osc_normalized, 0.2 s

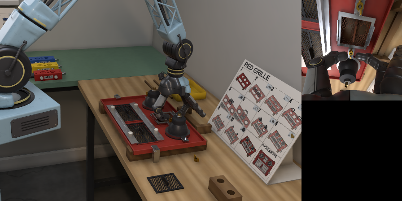R 644 -94 30, 0 0 -100, 98 -19 0, 19, tips 0 -22 158, 30 125 157, 0 20 160, -30 122 159. Camera -332 -1118 728, 59 70 -41, 78 -62 6

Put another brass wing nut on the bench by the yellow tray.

[0.001, 0.001, -0.034, 0.000, 0.000, 0.000, 0.74, 0.000, 0.000, 0.000, 0.000, 0.000, 0.000, 0.000, 0.000, 0.000, 0.000, 0.000, 0.000]
